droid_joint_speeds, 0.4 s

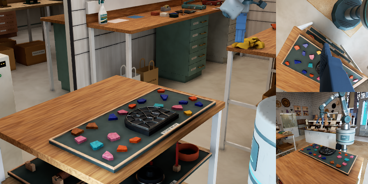R joints 60 10 117 0 53 -60, 246 -372 1220, 0 0 -100, 0 100 0, 90. Torso joints 339. Base. Camera 206 1027 1516, 29 -89 -35, -95 -30 -1

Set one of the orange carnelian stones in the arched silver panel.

[0.02, -0.06, 0.05, 0.01, -0.01, -0.02, 0.00, 0.000, 0.155, -0.093, 0.000]
